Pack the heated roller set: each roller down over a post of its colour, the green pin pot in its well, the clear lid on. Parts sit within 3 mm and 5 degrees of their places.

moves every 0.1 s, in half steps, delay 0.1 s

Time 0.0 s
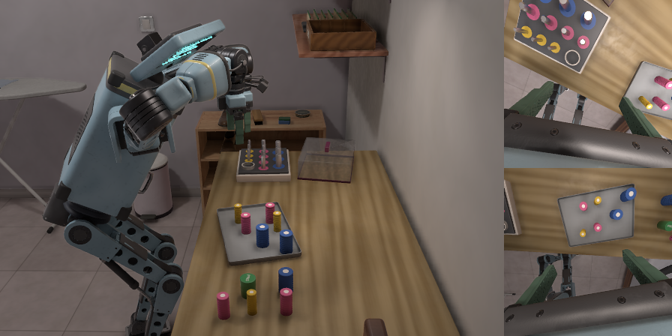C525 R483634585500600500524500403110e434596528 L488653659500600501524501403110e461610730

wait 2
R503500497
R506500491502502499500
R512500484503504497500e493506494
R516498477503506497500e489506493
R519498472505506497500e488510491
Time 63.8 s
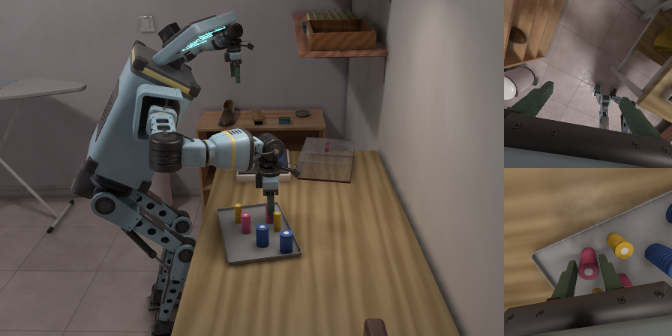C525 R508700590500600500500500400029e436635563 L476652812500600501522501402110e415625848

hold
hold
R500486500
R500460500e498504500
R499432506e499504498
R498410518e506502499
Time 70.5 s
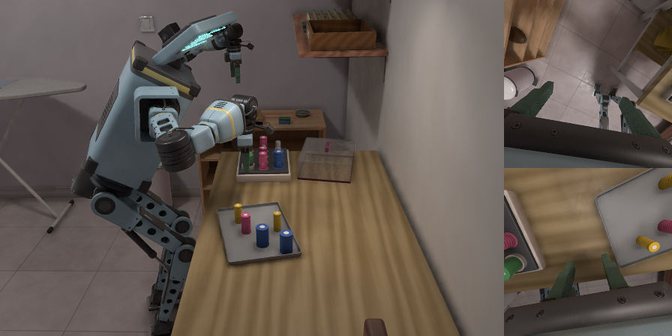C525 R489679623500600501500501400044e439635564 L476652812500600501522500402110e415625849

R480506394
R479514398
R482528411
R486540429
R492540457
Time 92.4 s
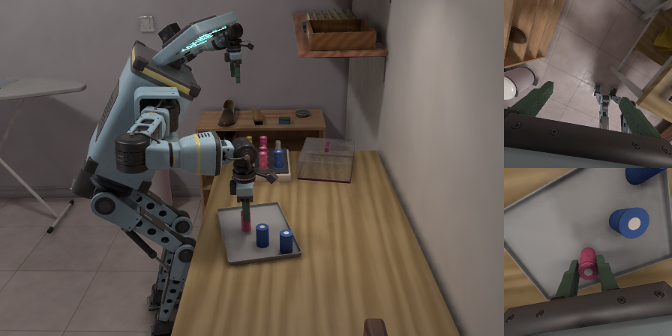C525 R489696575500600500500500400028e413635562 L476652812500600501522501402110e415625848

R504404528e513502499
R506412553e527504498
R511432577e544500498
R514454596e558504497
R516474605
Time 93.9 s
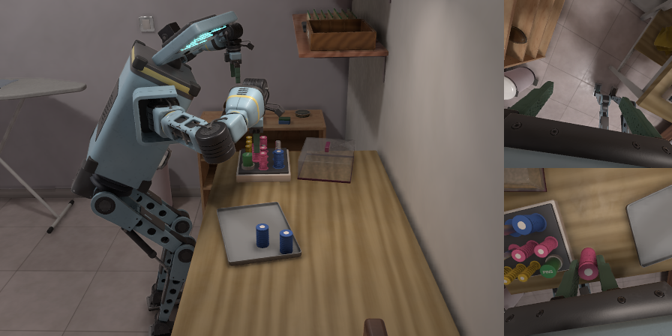C525 R499672649500600499500499400028e469635578 L476652812500600501522501402110e415625849

R515500610502500500500
R517500611
R515500608e568490596
R513500608
R513500602
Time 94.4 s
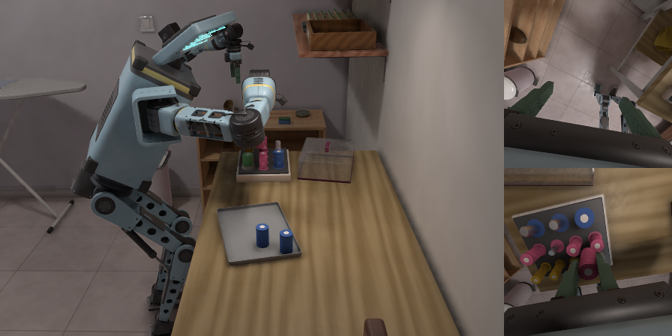C525 R503672680500600499500499400028e492634602 L476652812500600501522501402110e415625848

R513504592
R510510562
R504514534
R501510513
hold
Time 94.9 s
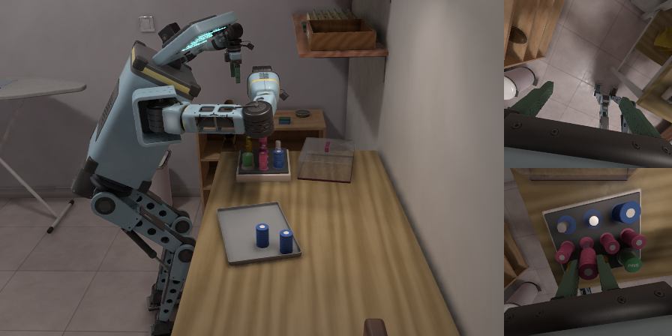C525 R505674697500600500500500400028e501634622 L476652812500600501522501402110e415625848

R500500500
hold
R500500500
R502510500
R501520502
R501524502
R500524500
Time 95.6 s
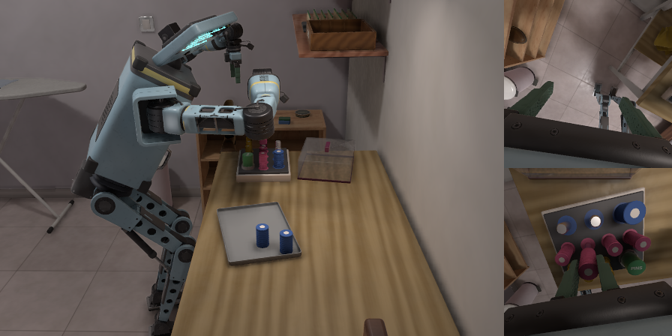C525 R505677698500600500500500400028e501636622 L476652812500600501522501402110e415625848

R500536500
R500546500
R500548500e498518493
R500542500
R500528500
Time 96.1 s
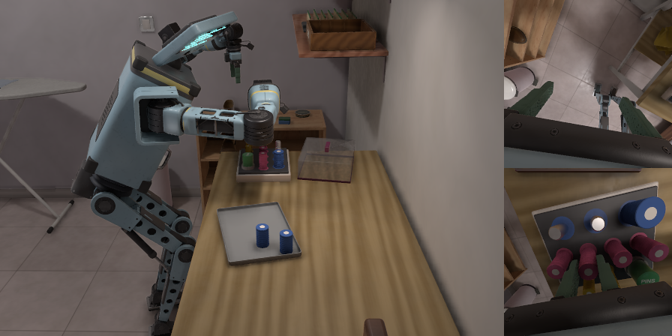C525 R505688698500600500500500400028e501641621 L476652812500600501522501402110e415625848

R500516500500500500511
hold
hold
hold
R500496500
R500474500
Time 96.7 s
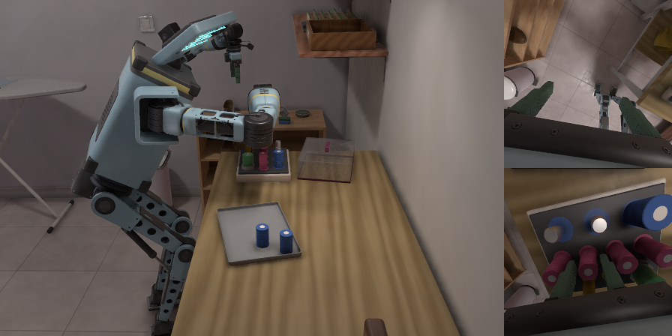C525 R505691698500600500500500400039e500643621 L476652812500600501522501402110e415625849

R499450494
R499446463
R497456425500500500518
R497474401
R497492392e448492399
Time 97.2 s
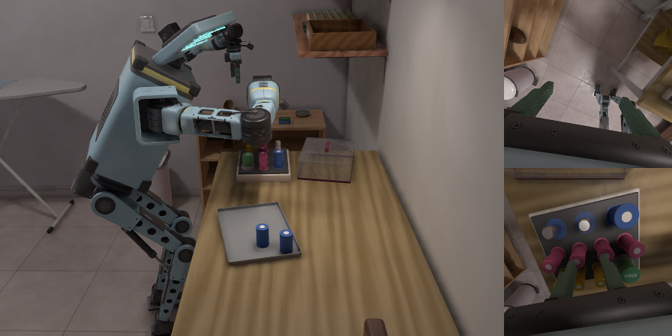C525 R505680690500600500500500400042e498638614 L476652812500600501522500402110e415625849

R495500390
R497500390
R497500390
R496500388
R496500388
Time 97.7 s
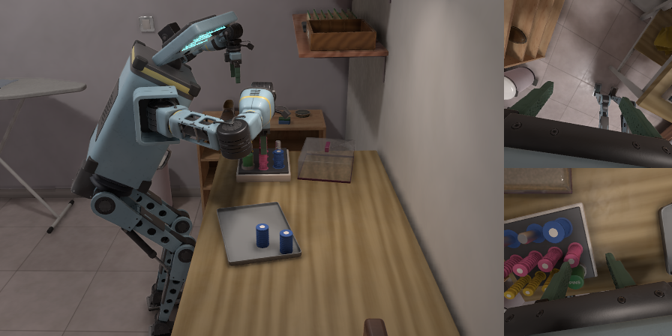C525 R504679660500600500500500400057e480638587 L476652812500600501522500402110e415625849

R495500390
R495500390
R497500390
R497500390
R496500388498500500500
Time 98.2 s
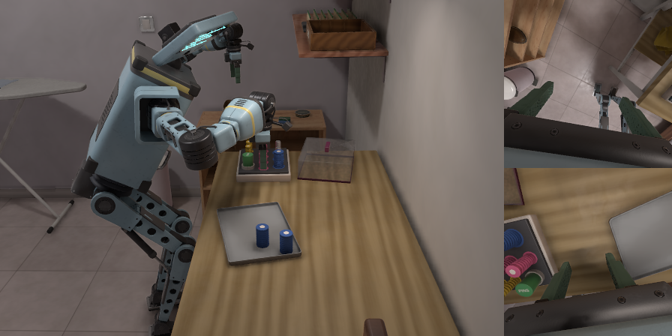C525 R503679629500600501500501400057e455637570 L476652812500600501522500402110e415625849

R496500388
R495500390e432496482
R497500390e440502486
R497500392
R495500390
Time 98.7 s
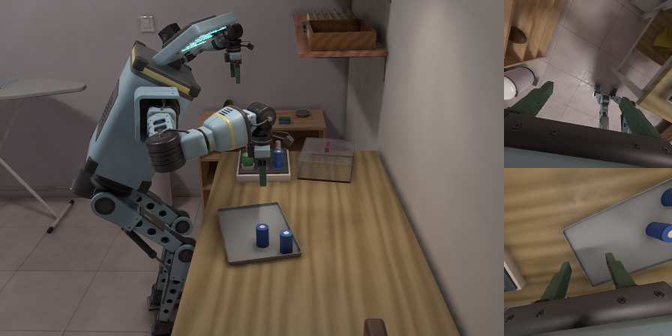C525 R503679599500600500500500400057e435635563 L476652812500600501522501402110e415625848

R495500390
R497504390
R496512394
R496528406
R498542423
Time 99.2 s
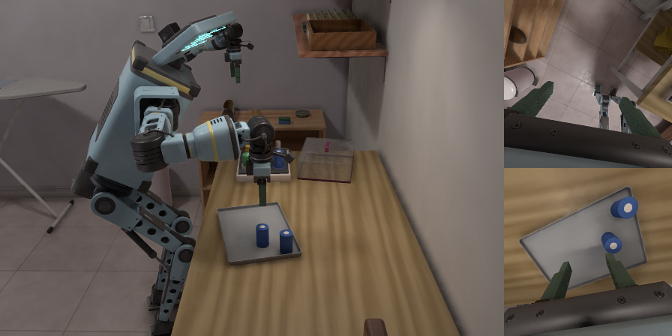C525 R502681568500600500500500400057e425634562 L476652812500600501522501402110e415625849

R499542452e498506500
R500532482
R501516496
hold
hold
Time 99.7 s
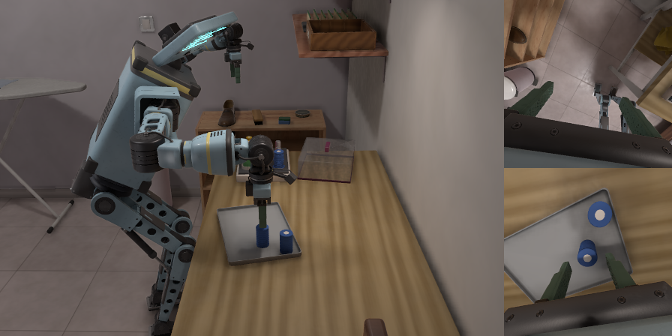C525 R502689557500600500500500400057e424634562 L476652812500600501522501402110e415625848

hold
hold
R501500502
hold
R500500502
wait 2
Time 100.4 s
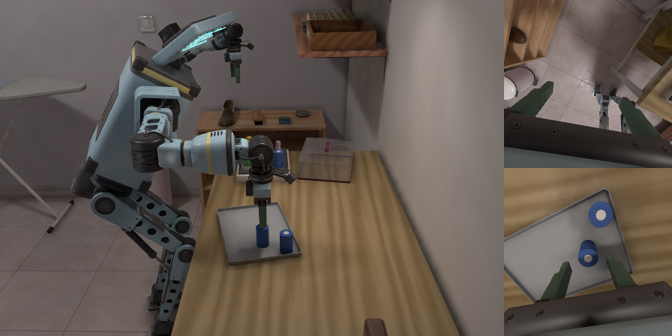C525 R502689557500600500500500400057e424634562 L476652812500600501522501402110e415625848

hold
R500514502
R500528502
R500538500
R500540500
R500532500
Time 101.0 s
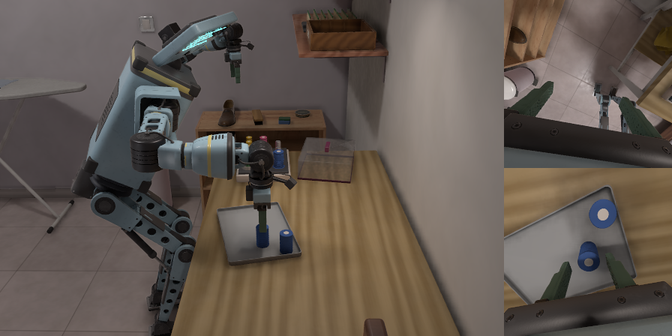C525 R501695558500600500500500400057e425634562 L476652812500600501522501402110e415625848

R500522500
R500512500
hold
hold
R500498500500500500460
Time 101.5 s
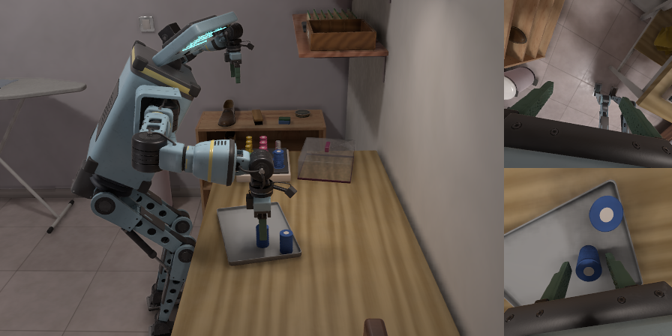C525 R501700558500600500500500400057e425634562 L476652812500600501522501402110e415625848

R500498500500500500460
R500500500500500500460
R500500500500500500460
R500500500500500500490
R500500500500500500490
R500496500500500500490
R500472500
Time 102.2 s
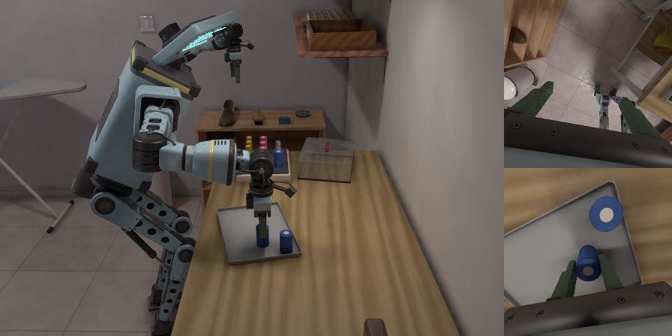C525 R501700558500600500500500400036e425634562 L476652812500600501522501402110e415625848

R500444502
R501418513e498504500
R502404527
R507412555
R510432580
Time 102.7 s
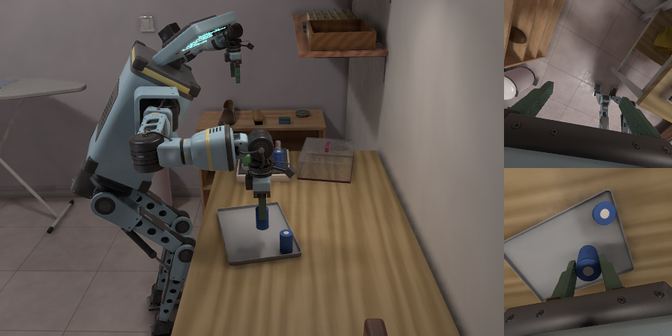C525 R502683561500600500500500400036e424634562 L476652812500600501522501402110e415625848

R514456598
R516476607
R515490610
R514496612
R514500612
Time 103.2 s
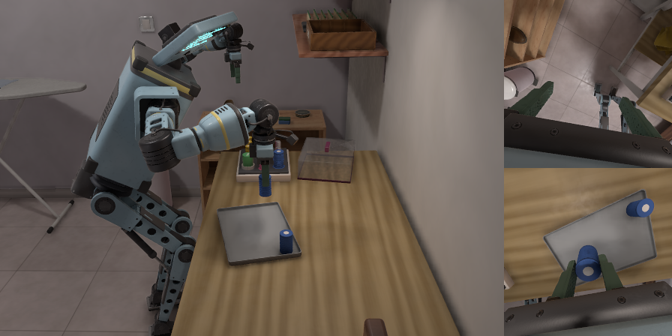C525 R505672587500600499500499400036e434634563 L476652812500600501522501402110e415625848

R516502613
R517502611
R515500610
R514500612e582500534 Le498500500
R514500612
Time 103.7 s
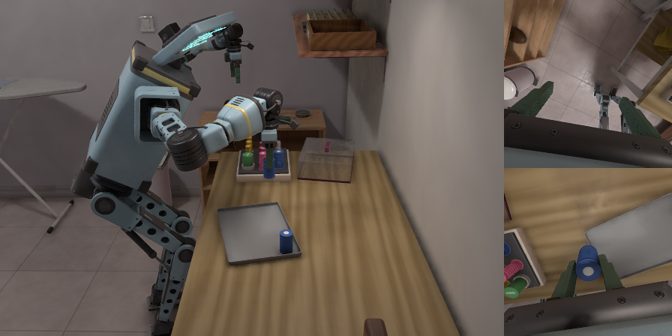C525 R509672618500600499500499400036e453636568 L476652812500600501522501402110e415625848

R514498612
R515500610
R517500611502500500500
R514500612e579494572
R514500612
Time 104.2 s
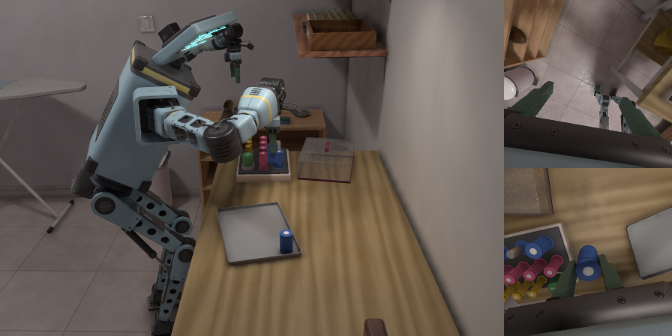C525 R513672649500600500500500400036e477636584 L476652812500600501522501402110e415625848

R514500612
R515502610
R515500610e556492594
R514498612e547474596
R512498612e539474596
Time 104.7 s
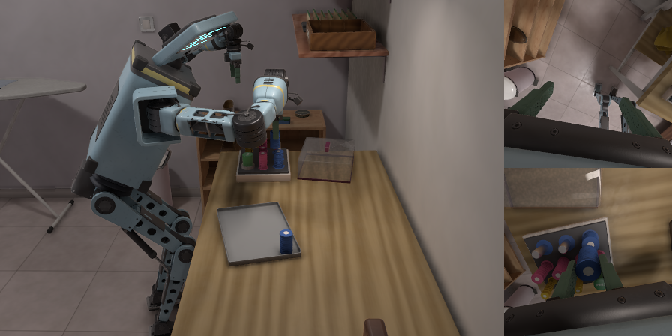C525 R516672680500600499500499400036e495635608 L476652812500600501522501402110e415625848

R512500604e530486589
R513506593e523492586
R509510564
R504512536
R501510513
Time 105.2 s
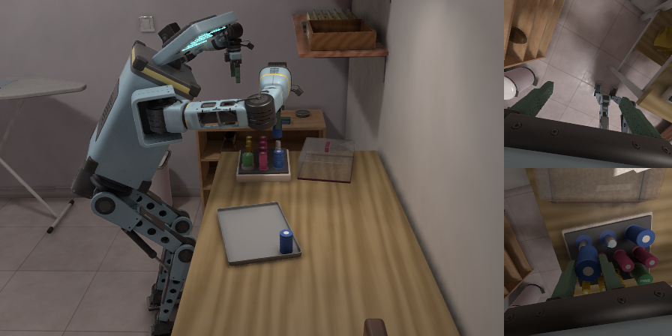C525 R519673706500600499500499400036e503631631 L476652812500600501522501402110e415625848

hold
hold
hold
hold
R502510499
R504520499
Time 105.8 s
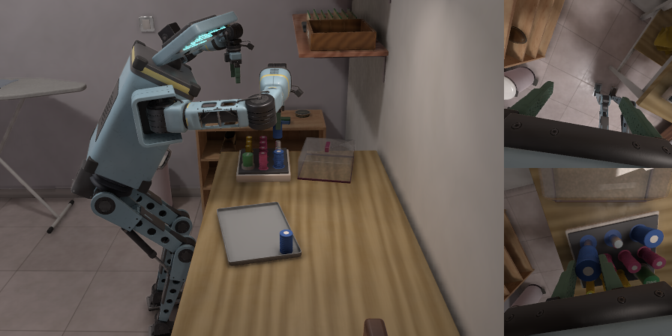C525 R520674707500600500500500400036e503632633 L476652812500600501522501402110e415625848

R502524500
R500526500
R500536500
R500546500
R500548500
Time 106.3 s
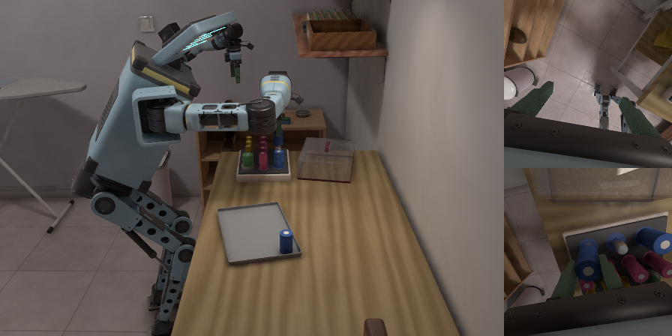C525 R520683707500600500500500400036e503636632 L476652812500600501522501402110e415625849

R500542500
R500528500
R500516500500500500510
hold
hold
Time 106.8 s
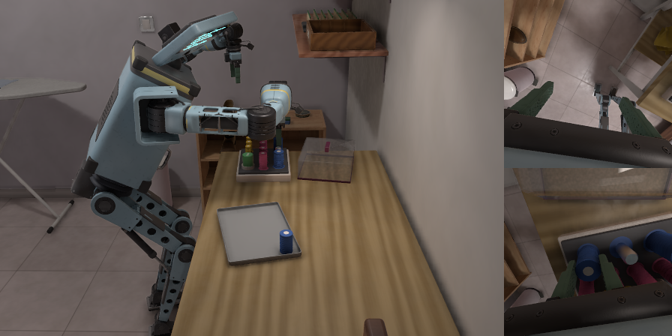C525 R520691707500600500500500400036e503641632 L476652812500600501522501402110e415625849

hold
hold
hold
R500496500
R500474500
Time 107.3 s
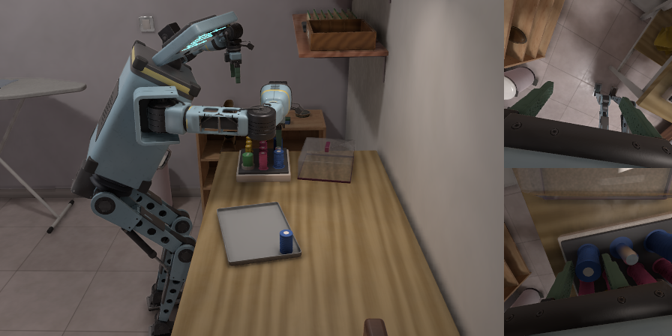C525 R520691707500600500500500400046e503641632 L476652812500600501522501402110e415625848

R501452494
R500446467e495468470
R497454434500500500511e487472441
R498472407e477486416
R500490397
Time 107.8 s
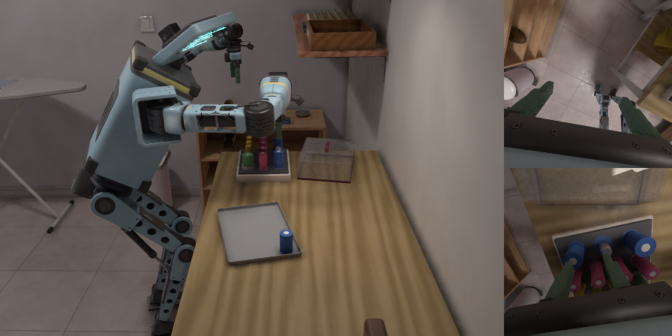C525 R520680697500600500500500400056e502635625 L476652812500600501522500402110e415625848

R499500393
R497502392
R499500393
R499500393
R499500393e440498422
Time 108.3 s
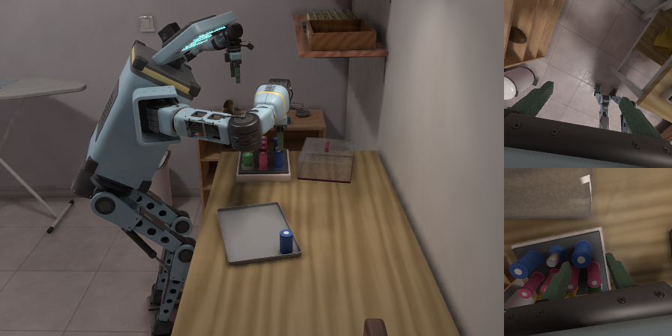C525 R520679668500600500500500400057e491636600 L476652812500600501522501402110e415625849

R499500393e439494430
R498500395e435498435
R496498394
R497500392
R497502392
